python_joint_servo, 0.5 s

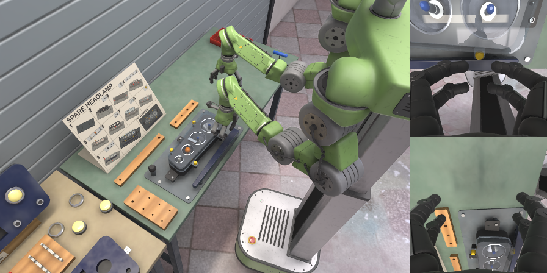R joints 12 -21 70 60 125 142 -52, 466 -279 133, 0 1 -100, -97 25 0, 114, tips 19 -65 147, 18 65 147, -18 65 147, -18 -65 146. L joints -36 -29 86 41 41 -121 152, 394 -30 99, 0 0 -100, -26 -97 0, 29, tips 19 24 132, 18 -21 131, -18 -21 131, -18 21 131. Torso joints 814. Base. Camera 215 751 1094, 20 -58 -79, -94 -33 0
right.servo_j([0.212, -0.361, 1.230, 1.050, 2.188, 2.471, -0.914])
right.gripper.move(0.114)
right.move_thumb(0.019, -0.065, 0.147)
right.move_index(0.018, 0.065, 0.147)
right.move_middle(-0.018, 0.065, 0.147)
right.move_ring(-0.018, -0.065, 0.146)
left.servo_j([-0.631, -0.510, 1.501, 0.717, 0.720, -2.109, 2.659])
left.gripper.move(0.029)
left.move_thumb(0.019, 0.024, 0.132)
left.move_index(0.018, -0.021, 0.131)
left.move_middle(-0.018, -0.021, 0.131)
left.move_ring(-0.018, 0.021, 0.131)
torso.move(0.814)
base.move(0.000, 0.000, 0.000)

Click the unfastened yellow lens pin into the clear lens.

right.servo_j([0.212, -0.361, 1.227, 1.052, 2.190, 2.468, -0.912])
right.move_thumb(0.019, -0.066, 0.147)
left.servo_j([-0.558, -0.408, 1.558, 0.749, 0.941, -2.445, 2.806])
left.gripper.move(0.048)
left.move_thumb(0.019, 0.032, 0.131)
left.move_index(0.018, -0.032, 0.130)
left.move_middle(-0.018, -0.032, 0.131)
left.move_ring(-0.018, 0.032, 0.131)
torso.move(0.815)
